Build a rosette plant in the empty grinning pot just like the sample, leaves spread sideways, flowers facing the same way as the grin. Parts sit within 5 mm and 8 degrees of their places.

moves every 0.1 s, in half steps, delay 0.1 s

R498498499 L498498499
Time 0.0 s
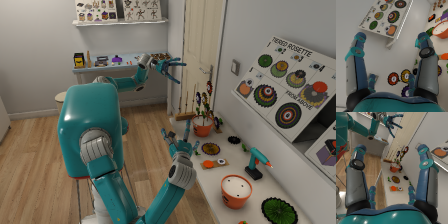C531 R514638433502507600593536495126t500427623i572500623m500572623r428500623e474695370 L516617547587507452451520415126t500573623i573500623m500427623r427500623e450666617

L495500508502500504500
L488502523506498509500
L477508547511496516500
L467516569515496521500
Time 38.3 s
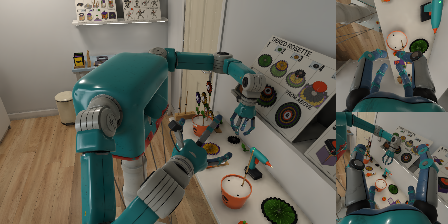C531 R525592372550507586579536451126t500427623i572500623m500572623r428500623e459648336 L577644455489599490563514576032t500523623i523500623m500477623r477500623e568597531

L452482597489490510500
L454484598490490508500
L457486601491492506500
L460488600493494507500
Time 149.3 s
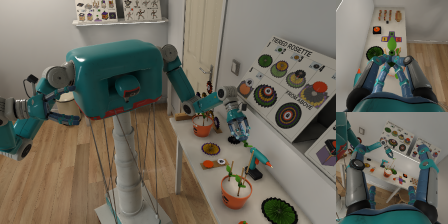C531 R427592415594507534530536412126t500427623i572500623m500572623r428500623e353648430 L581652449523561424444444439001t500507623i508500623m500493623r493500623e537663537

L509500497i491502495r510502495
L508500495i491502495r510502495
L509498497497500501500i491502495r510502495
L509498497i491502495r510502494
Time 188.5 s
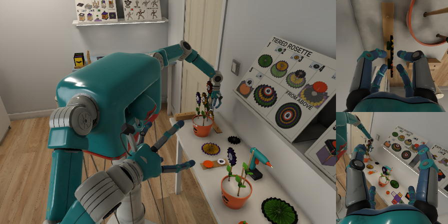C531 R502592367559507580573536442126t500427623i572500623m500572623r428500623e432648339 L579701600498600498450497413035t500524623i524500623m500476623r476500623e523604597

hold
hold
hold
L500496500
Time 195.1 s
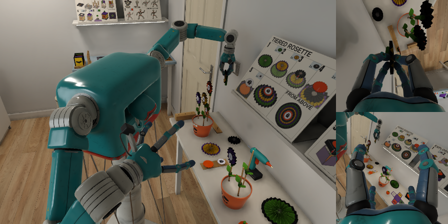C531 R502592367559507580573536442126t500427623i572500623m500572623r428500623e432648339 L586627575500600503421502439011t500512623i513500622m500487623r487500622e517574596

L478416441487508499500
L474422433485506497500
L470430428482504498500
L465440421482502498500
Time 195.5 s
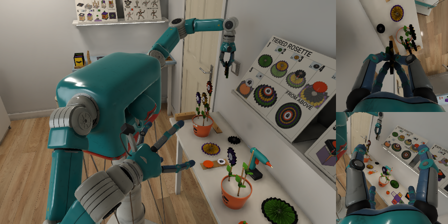C531 R502592367559507580573536442126t500427623i572500623m500572623r428500623e432648339 L581610561501600492418496443011t500512623i513500622m500487623r487500622e516572595

L464452415482500498500
L466466409485500497500i490501495m501511494r510501495
L466478405485498497500
L468490401486494500500e524510492
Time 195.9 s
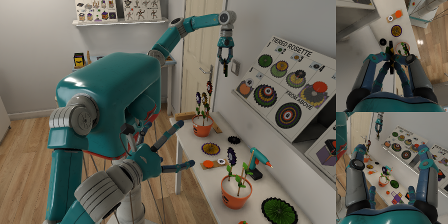C531 R502592367559507580573536442126t500427623i572500623m500572623r428500623e432648339 L574603541503598481418491443011t500512623i513500622m500487623r487500622e518572595

L471498401488492500500
L473506397488492500500
L477514399490492501500
L478518401493492500500
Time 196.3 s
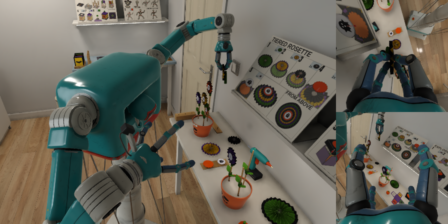C531 R502592367560507580573536442126t500427623i572500623m500572623r428500623e432648339 L568604519504596474422487439011t500512623i513500622m500487622r487500622e528577590

L481522400496492500500
L487528399497490501500
L490532401499490502500
L490534401501490503500e566524426
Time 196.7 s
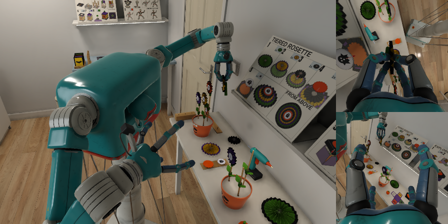C531 R502592367560507580573536442126t500427623i572500623m500572623r428500623e432648339 L565609500506596472426486435011t500512623i513500622m500487622r487500622e540582582

L492536402501490503500i490501495m501511494r509501495
L496538402503490502500
L499540405505490503500
L501540406505490503500
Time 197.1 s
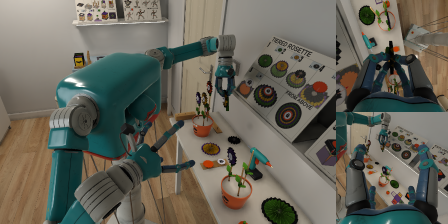C531 R502592367560507580573536442126t500427623i572500623m500572623r428500623e432648339 L564618479505597475431486429011t500512623i513500622m500487622r487500622e554588564

L502542404505490503500
L504544405508490503500i490501495m501511495r509501496
L507544407509490504500
L510546407509490504500
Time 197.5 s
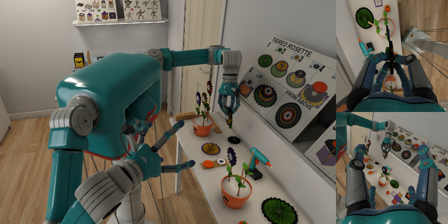C531 R502592367560507580573536442126t500427623i572500623m500572623r428500623e432648339 L565629456504598482438488423011t500512623i513500622m500487623r487500622e562593536

L512548408511490505500t500492496i490501495m501511494r509501495
L515548410511492505500i490501495m501511494r509501495
L517548411511492505500i490501495m501511494r509501495
L520546418512492503500i490501495m501511494r509501495
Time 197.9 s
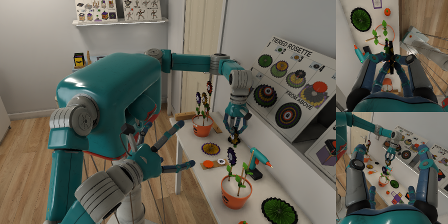C531 R502592367560507580573536442126t500427623i572500623m500572623r428500623e432648339 L568639439501600490443492418011t500512623i513500622m500487622r487500622e562596519

L520544428512494503500i490501495m501511494r509501495
L517534447509496504500i490501495m501511495r509501496
L512524467505496503500i490501495m501511495r509501496
L507510485502498501500i490501495m501511495r509501496
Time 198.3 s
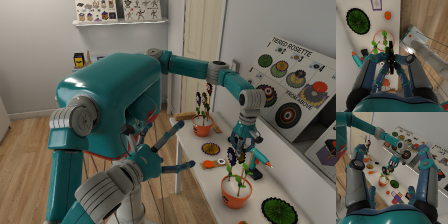C531 R502592366560507580573536442126t500427623i572500623m500572623r428500623e432648339 L572648425498600499446498416011t500512623i513500622m500487623r487500622e557598498

Li490501495m501511494r509501495
Li490501495m501511494r509501495
Li490501495m501511494r509501495
Li490501495m501511494r509501495
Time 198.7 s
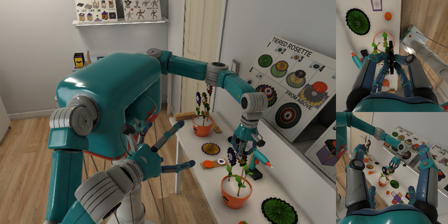C531 R502592367559507580573536442126t500427623i572500623m500572623r428500623e432648339 L573649424498600499447498415011t500512623i513500622m500487622r487500622e555598494

Li490501495m501511495r509501496
Li490501495m501511495r509501496
L497498501i490501495m501511495r509501496
Li490501495m501511494r509502495
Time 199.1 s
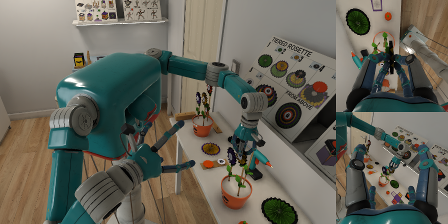C531 R502592367559507580573536442126t500427623i572500623m500572623r428500623e432648339 L572649424498600499447498415011t500512623i513500622m500487623r487500623e555598495

Li490502495m501511494r509502495
Li490502495m501511494r509502495
Li490502495m501511494r509502495
L502500501i490502495m501511495r509502496
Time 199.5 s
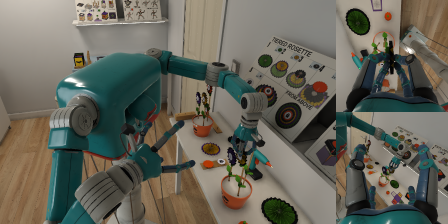C531 R502592367559507580573536442126t500427623i572500623m500572623r428500623e432648339 L572649424498600499447498415011t500512623i513500622m500487622r487500622e555598495

L505502503i490502495m501511495r509502496
L507504504i490502495m501511495r509502496
L507504504i490502495m501511494r509502495
L505504503i490502495m501511494r509502495
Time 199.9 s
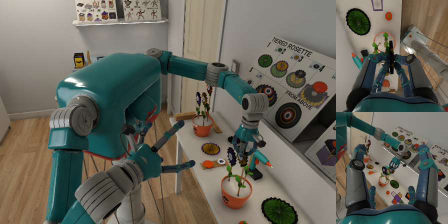C531 R502592367559507580573536442126t500427623i572500623m500572623r428500623e432648339 L574650424498600499447498415011t500512623i513500622m500487623r487500623e555599495

L505504503i490502495m501511494r509502495
L505504503i490502495m501511494r509502495
L505504503i490502495m501511495r509502496
L505504503i490502495m501511495r509502496
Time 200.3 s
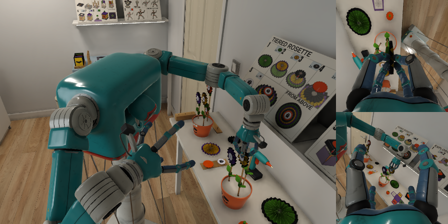C531 R502592367559507580573536442126t500427623i572500623m500572623r428500623e432648339 L575652425498600499447498415011t500512623i513500622m500487623r487500622e555600495

L502506504i490502495m501511495r509502496
L500506504i490502495m501511494r509502495
L498506503i490502495m501511494r509502495
L499508502i490502495m501511494r509502495
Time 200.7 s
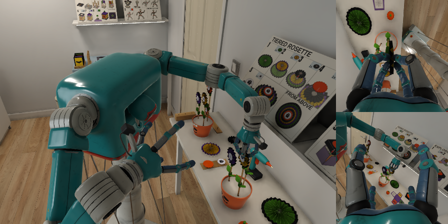C531 R502592367559507580573536442126t500427623i572500623m500572623r428500623e432648339 L576654426498600499447498415011t500512623i513500622m500487623r487500623e555601495

L499508502i490502495m501511494r509502495
Li490502495m501511494r509502495
Li490502495m501511494r509502495
Li490502495m501511495r509502496
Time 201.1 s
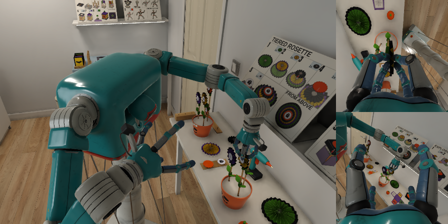C531 R502592367559507580573536442126t500427623i572500623m500572623r428500623e432648339 L576655426498600499447498415011t500512623i513500622m500487622r487500622e555601495

Li490502495m501511495r509502496
Li490502495m501511495r509502496
Li490502495m501511494r509502495
L501502498i490502495m501511494r509502495
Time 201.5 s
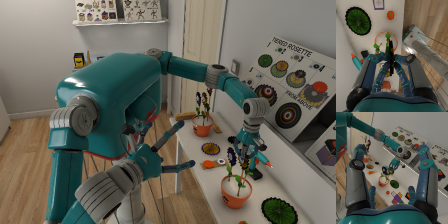C531 R502592367559507580573536442126t500427623i572500623m500572623r428500623e432648339 L576655426498600499447498415011t500512623i513500622m500487623r487500623e555601495

L506510494i490502495m501511494r509502495
L508516495500500504500i490502495m501511494r509502495
L506516499499500509500i490502495m501511495r509502496
L504514500497500512500i490502495m501511495r509502496
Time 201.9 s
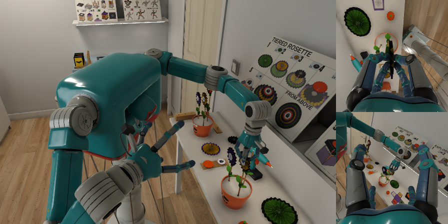C531 R502592367559507580573536442126t500427623i572500623m500572623r428500623e432648339 L578658425494600499447496415011t500512623i513500622m500487623r487500623e554603493

L503508502496500514500i490502495m501511495r509502496
L501502503497500512500i490502495m501511494r509502495
L499498502497500508500i490502495m501511494r509502495
L500496500i490502495m501511494r509502495
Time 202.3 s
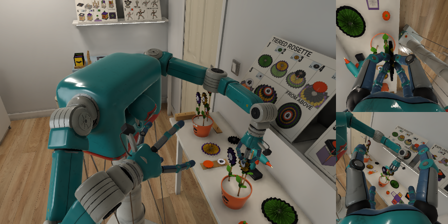C531 R502592367559507580573536442126t500427623i572500623m500572623r428500623e432648339 L578660425486599496448490415011t500512623i513500622m500487623r487500623e553604492

L500492500i490502495m501510494r509502495
Li490502495m501510494r509502495
L497498501i490502496m501510495r509502496
L497502501501500498500i490502496m501510495r509502496
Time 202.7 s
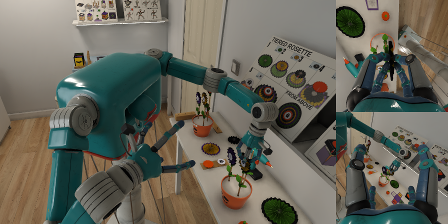C531 R502592367559507580573536442126t500427623i572500623m500572623r428500623e432648339 L578659425486599496448489415011t500512623i513500622m500487622r487500623e553604492

L497502501502500497500i490502495m501510495r509502495
L497502501500500496500i490502495m501510495r509502495
L497502501502500494500i490502495m501510495r509502495
L496500502502500494500i490502495m501510495r509502496
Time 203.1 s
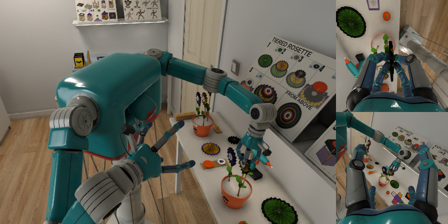C531 R502592367559507580573536442126t500427623i572500623m500572623r428500623e432648339 L578660425488599497447491415011t500512623i513500623m500487622r488500622e553604492

L497498501500500496500i490502495m501510495r509502496
Li490502495m501510495r509502496
L499498502i490502495m501510495r509502496
Li490502495m501510495r509502495
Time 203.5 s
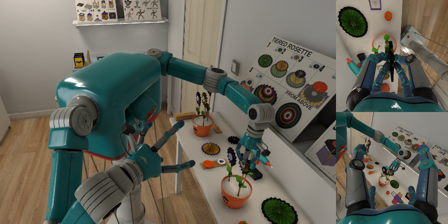C531 R502592367559507580573536442126t500427623i572500623m500572623r428500623e432648339 L578660425491600497447493415011t500512623i513500623m500487622r488500623e554604493

Li490502495m501510495r509502495
Li490502495m501510496r509502496
Li490502495m501510496r509502496
Li490502495m501510496r509502496
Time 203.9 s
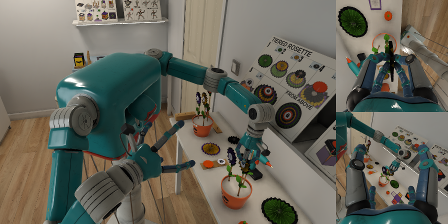C531 R502592367559507580573536442126t500427623i572500623m500572623r428500623e432648339 L578660425491600497447493415011t500512623i513500623m500487622r487500623e554604493

L497500501i490502495m501510495r509502495
Li490502495m501510495r509502495
Li490502495m501510495r509502495
Li490502495m501510495r509502496
Lt500494497i492502497m501507497r507502497
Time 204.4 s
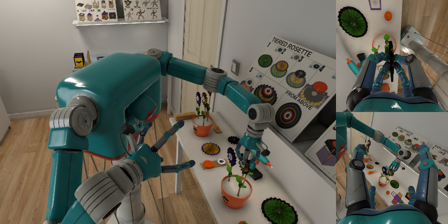C531 R502592367559507580573536442126t500427623i572500623m500572623r428500623e432648339 L578660425491600497447493415011t500512623i513500623m500487623r487500623e554604493

Lt500498499i497501499m500503499r502501499
Lt500501500i501500500m500499500r499500500
Lt500502500i502500500m500498500r498500500
Lt500503500i503500500m500497500r497500500
Lt500504500i504500500m500496500r496500500
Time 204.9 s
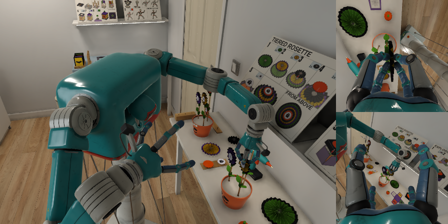C531 R502592367559507580573536442126t500427623i572500623m500572623r428500623e432648339 L578660425491600497447493415015t500514623i515500623m500485623r485500623e554605493

Lt500508500i508500500m500492500r493500500
Lt500506500i505500500m500495500r495500500
hold
hold
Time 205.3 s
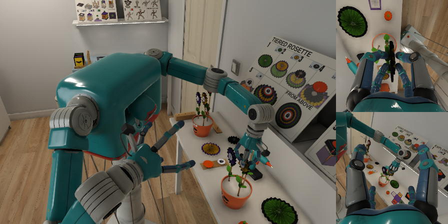C531 R502592367559507580573536442126t500427623i572500623m500572623r428500623e432648339 L578661425491600497447493415029t500521623i521500623m500479623r479500623e554605493

L499496502
hold
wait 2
L497474501t500502500i502500500m500497500r497500500
L497448501501500498500
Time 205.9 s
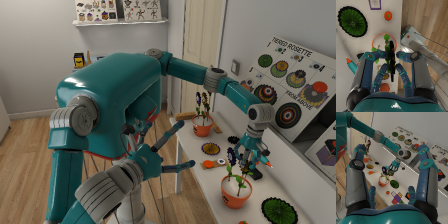C531 R502592367559507580573536442126t500427623i572500623m500572623r428500623e432648339 L578660425491600498447493415029t500522623i521500623m500479623r479500623e554605493

L495424511500498493500t500502500i502500500
L491412525499498487500
L487408546499498480500
L483412563500498474500
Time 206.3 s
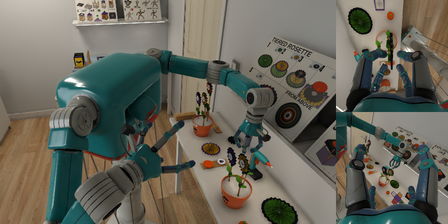C531 R502592367559507580573536442126t500427623i572500623m500572623r428500623e432648339 L577642430500600497448497415034t500524623i524500623m500476623r476500623e558595502

L485420576498500473500
L484426580497502475500
L486434588499504476500
L487442591501504479500
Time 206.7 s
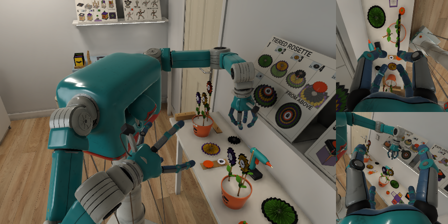C531 R502592367559507580573536442126t500427623i572500623m500572623r428500623e432648339 L575628445518598495448505415034t500524623i524500623m500476623r476500623e561587516

L487446594501506484500
L488448597500506486500
L488456600501506487500
L491460603501508487500
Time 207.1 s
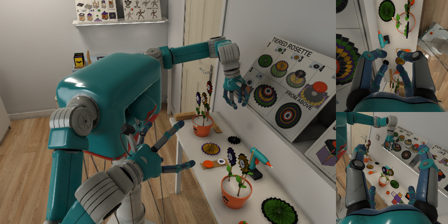C531 R502592367559507580573536442126t500427623i572500623m500572623r428500623e432648339 L573616468532595494445513417034t500524623i524500623m500476623r476500623e560579542

L492464602501508491500
L492468604502508494500
L496472607502508497500
L495478608502510497500
